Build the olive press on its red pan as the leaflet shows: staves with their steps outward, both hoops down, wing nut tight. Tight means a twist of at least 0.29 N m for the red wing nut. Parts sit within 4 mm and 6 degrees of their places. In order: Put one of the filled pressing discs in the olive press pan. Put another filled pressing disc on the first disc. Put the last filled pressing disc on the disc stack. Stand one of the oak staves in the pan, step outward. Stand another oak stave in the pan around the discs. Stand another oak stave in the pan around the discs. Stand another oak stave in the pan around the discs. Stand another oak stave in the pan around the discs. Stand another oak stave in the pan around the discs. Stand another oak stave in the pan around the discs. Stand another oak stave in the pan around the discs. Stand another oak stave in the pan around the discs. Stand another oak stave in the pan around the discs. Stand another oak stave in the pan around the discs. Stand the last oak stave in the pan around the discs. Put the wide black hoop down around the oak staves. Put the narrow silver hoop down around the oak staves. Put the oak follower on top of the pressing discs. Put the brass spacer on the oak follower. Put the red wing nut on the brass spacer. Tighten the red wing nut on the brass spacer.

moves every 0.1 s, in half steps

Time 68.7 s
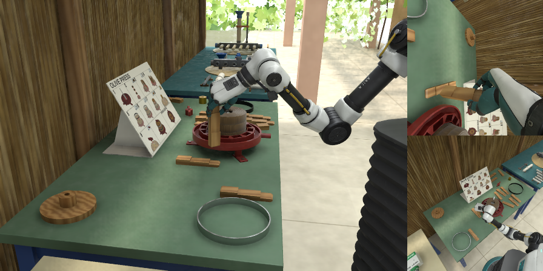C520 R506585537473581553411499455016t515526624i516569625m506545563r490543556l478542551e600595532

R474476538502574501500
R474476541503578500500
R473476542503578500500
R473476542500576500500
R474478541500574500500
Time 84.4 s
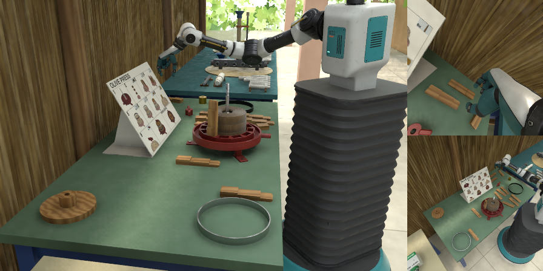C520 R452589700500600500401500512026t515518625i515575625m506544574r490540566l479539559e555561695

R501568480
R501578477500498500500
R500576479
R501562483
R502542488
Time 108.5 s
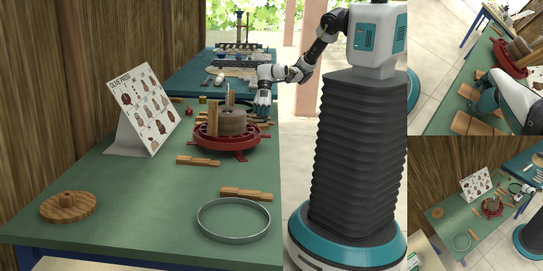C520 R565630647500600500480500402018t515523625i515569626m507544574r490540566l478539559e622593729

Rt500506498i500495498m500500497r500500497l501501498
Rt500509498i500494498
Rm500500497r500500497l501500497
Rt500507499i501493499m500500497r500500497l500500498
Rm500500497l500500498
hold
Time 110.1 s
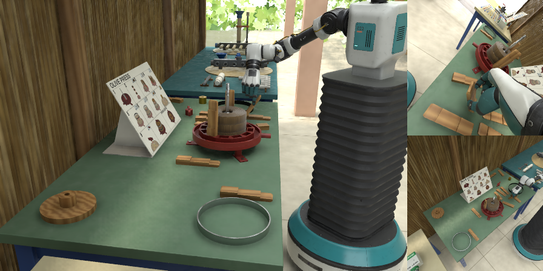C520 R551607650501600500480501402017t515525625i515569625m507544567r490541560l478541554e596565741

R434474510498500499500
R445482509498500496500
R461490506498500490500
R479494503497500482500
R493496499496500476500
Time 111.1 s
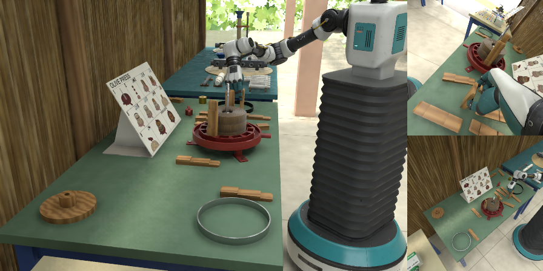C520 R538603652522597496480500402017t515525625i515569625m507544567r490541560l478541554e589569731

hold
hold
hold
hold
hold
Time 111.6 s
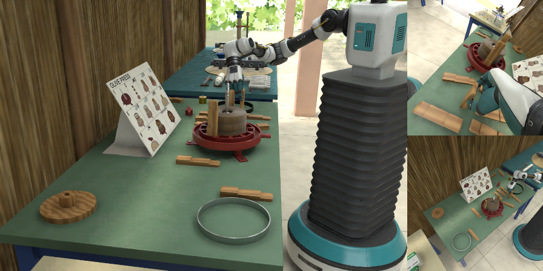C520 R538603652522597496480500402017t515525625i515569625m507544567r490541560l478541554e589569731

R504494501
hold
hold
hold
R501482498t501509498i501491498
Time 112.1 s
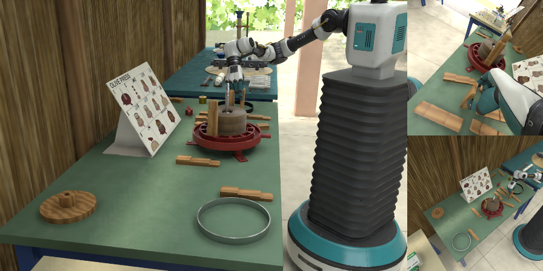C520 R539603653522597496480500402017t515525625i515569625m507544567r490541560l478541554e589568732

R501466498t502515497i502485497
R500448497t503522494i503479494m500500499r500501499l501500499
R496440492500502500500i503479494m500501498r500501498l500501498
R484444479500506500500m500500497r500501498
R468458463498510499500m500501497r500501498l500501498
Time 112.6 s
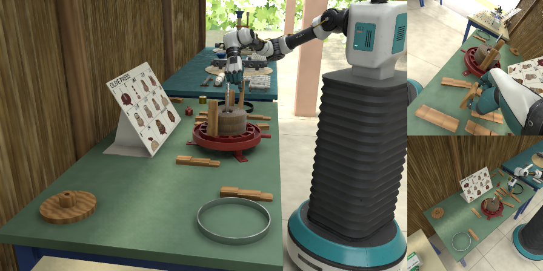C520 R537592651522598495479500402016t516525625i515569626m507544565r490542558l478541552e586565730

R448468444498516499500r500501498
R433472428500522497500
R424472416501524498500
R422470409500526500500
R422470409500526500500
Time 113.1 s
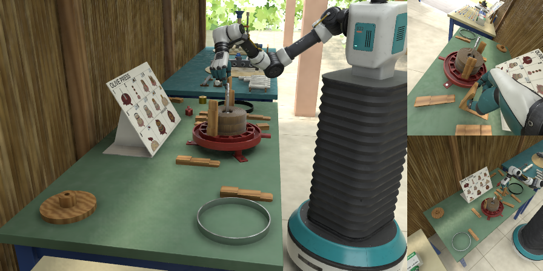C520 R520585633523597490461500408016t516525625i515569626m507545563r490543556l478542551e578577694

R421468413500526500500
R420470415500526500500
R423470415500526503500
R431474421500524503500
R443478431500520503500
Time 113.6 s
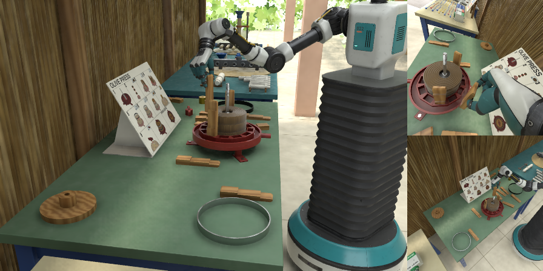C520 R500578611522596485443500418016t516525625i515569626m507545563r490543556l478542551e572563663

R465494445500516503500t501521494
R490508455500510503500
R514526465500506503500
R527532471
R531528476
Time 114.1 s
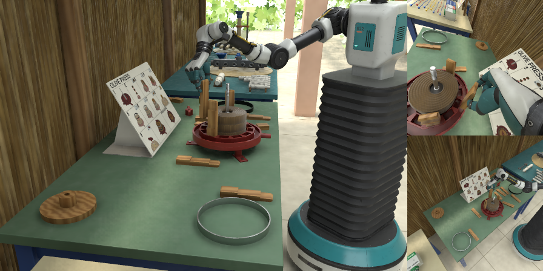C520 R498582600520597483436500423016t515526625i515569626m507545563r490543556l478542551e573560654

R525514482
R517504489
R511502493
hold
hold
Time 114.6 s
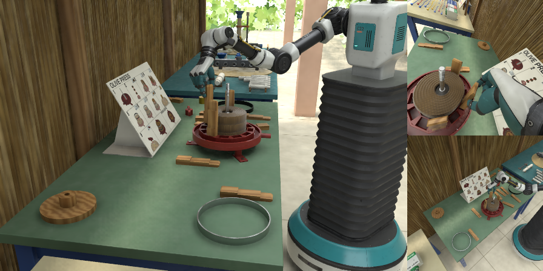C520 R501585597519597483436500423016t515526625i515569626m507545563r490543556l478542551e576564653

hold
hold
hold
R504494501
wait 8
R504496501
R506500502499498502500
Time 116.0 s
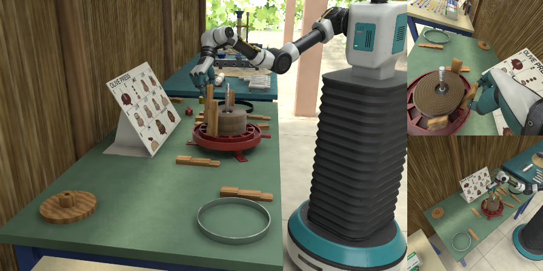C520 R501585597519597483436500423016t515526625i515569626m507545563r490543556l478542551e576564653

R506504505
R505506504
R504508501
R504508498
R504508498
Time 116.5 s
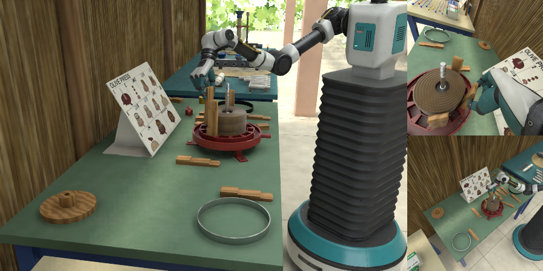C520 R502587598519597483437499422016t515526625i515569626m507545563r490543556l478542551e577566654

R503506500
R503506500
R503506500
R503508500
R503508500
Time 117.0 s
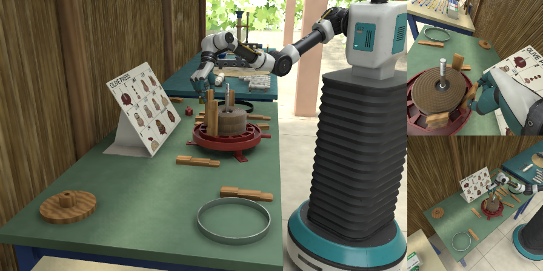C520 R501590597519597483437499422016t515526625i515569626m507545563r490543556l478542551e577567654

R504506501
R504506501
R504506501
R503502500
hold
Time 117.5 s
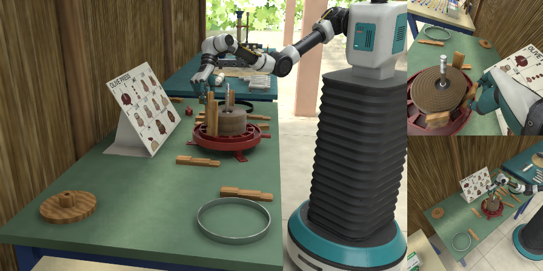C520 R502592598519597483437499422016t515526625i515569625m507545563r490543556l478542551e577568655

hold
Rt501512497i502488497
Rt500501500i500499500
Rt500498500i500502500
Rt500496500i500504500
Rt500492500i500508500m500499502r500499502l500499501
Rm500499506l501498503
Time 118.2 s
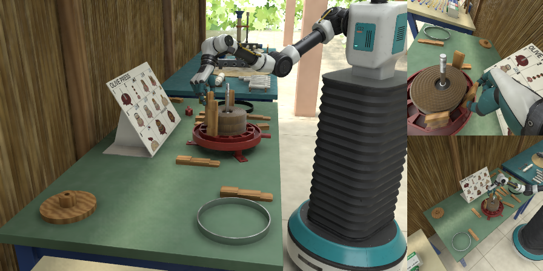C520 R501593597519597483437499422024t515520625i515573626m507545563r490542557l478542551e577568655

Rt500496500i500503500r500498506l501497504
Rm500500506r500499504l500499505
Rt500501500m499500505l500499504
Rm499500505r500500502
Rl500500502
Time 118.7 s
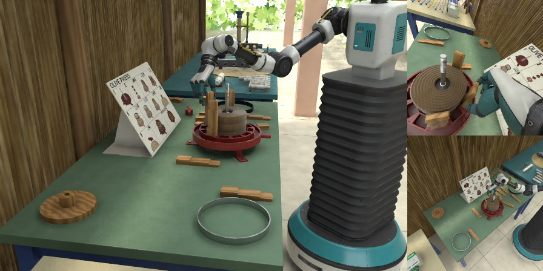C520 R502592597519597483437499422028t515517625i515577626m506544573r490541562l478539557e577568655

Rr500500502l501500502
Rr500500502
R503494500r500500502
R502482501r500500502
R500464503
R498442506
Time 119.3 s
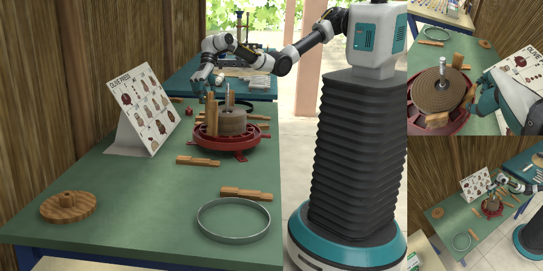C520 R501590598519597483437499422028t515517625i515577626m506544574r490541566l479539559e577567654

R496430507t500501500i500498500
R495432519500498503500
R493448533502494504500i500499500
R492470553505490507500
R490488568505486509500
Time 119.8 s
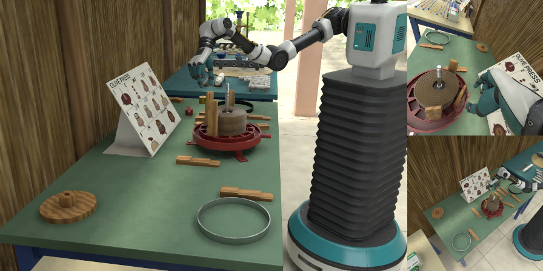C520 R499576605517597485440498420027t515518625i515576626m506544574r490541566l479539559e573561657

R494516576507484511500
R494540579507484511500
R497556581508482512500
R499562585508482512500
R503570581508482512500
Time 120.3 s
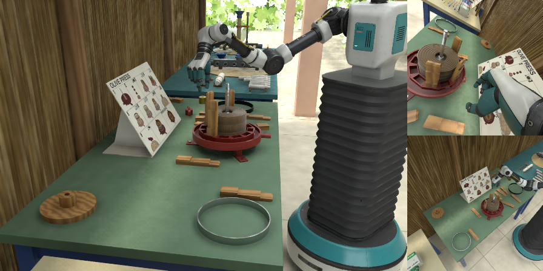C520 R497587625508599493452498412027t515518625i515576626m506544574r490541566l479539559e573569673

R507580573507482511500
R507580560507486511500
R506574549506488508500
R506556534503492505500
R505540522502494504500
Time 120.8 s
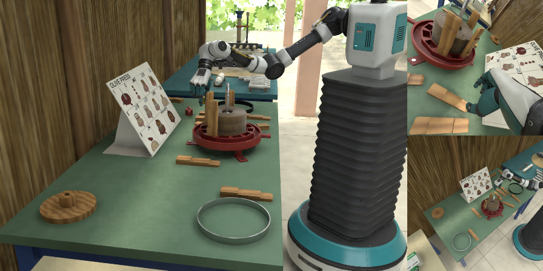C520 R497606640501600499463499407027t515518625i515576626m506544574r490541566l479539559e577577687

R503520513
R502508507502498501500
R503500503
hold
hold
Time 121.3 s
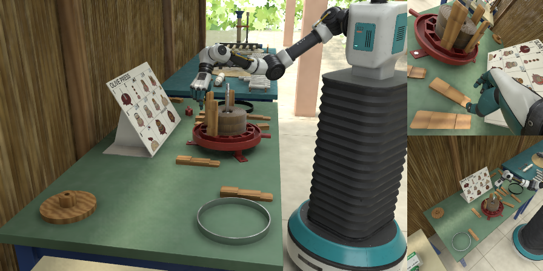C520 R497610642500600500465500406027t515518625i515576626m506544574r490541566l479539559e578578688

hold
R503514500
R504536498
R504556498
R504562498
R504556498
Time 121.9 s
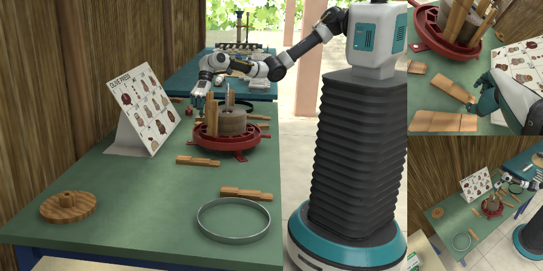C520 R497620642500600500465500406027t515518625i515576626m506544574r490541566l479539559e579580687

R504546501502500501500
R503532500
R503526500
R503512500
R503502500
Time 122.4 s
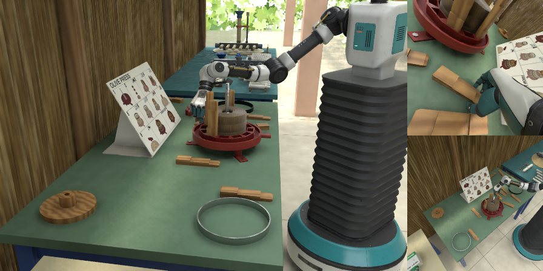C520 R497629642500600500465500406027t515518625i515576626m506544574r490541566l479539559e580581685

hold
Rt500505500i500494500
hold
Rt500506500i500494500
Rt500505500i500494500
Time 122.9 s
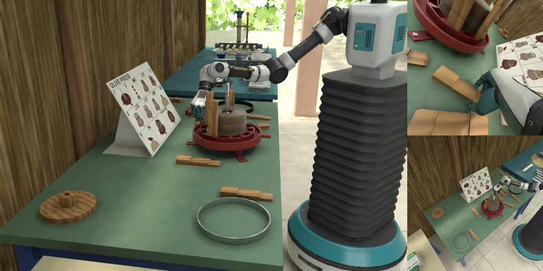C520 R497630642500600500465500406019t515523625i515571626m506544574r490541566l479539559e581581685

Rt500505500i500493500
Rt500504499i500495499
Rt500506498i500494498m500500497r500500497l500501498
Rl500500497
Rm500500497
Rt500505499i501495499m500500497r500500497l500500498
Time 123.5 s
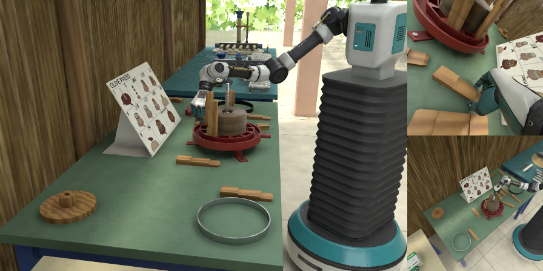C520 R497630642500600500465500406017t515524624i515569625m506544571r491541563l479539557e581581685

hold
Rm500500497l500501498
R503488500502500504500r499501498
R506474499504500511500
R507456498506500518500
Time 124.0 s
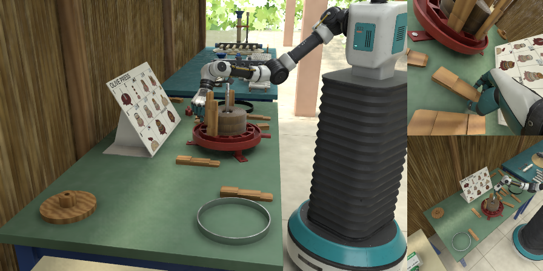C520 R497627642495600502465500406018t515524624i515569626m506544567r490541560l478540554e582582686

R508444499509500523500
R508438496511498527500
R507436495511496527500
R506442490508486525500
R502452486506474521500
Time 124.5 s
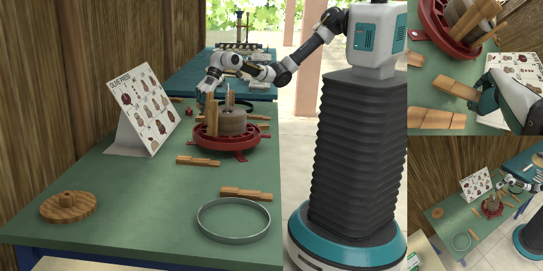C520 R498612640473596508471500404018t515524624i515569626m506544567r490541560l478540554e586586690

R501462483504464517500
R502466486503456515500
R506472490500452513500
R505474494499450510500
R505478504498450509500
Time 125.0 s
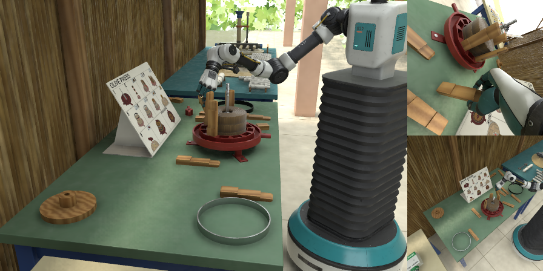C520 R497606637460592496510500401018t515524624i515569626m506544567r490541560l478540554e582583691

R506480515499452507500
R505484525498456506500
R505486525498464506500
R506490521495474512500
R507494511492488519500
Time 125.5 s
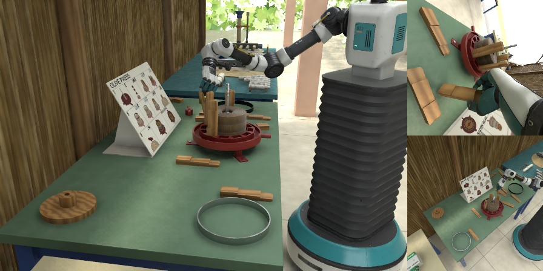C520 R498603642456588481541500409018t515524624i515569626m506544567r490541560l478540554e579577697

R507498504488496524500
R507498501489500522500
R506498502493500518500
hold
R503498500497500503500
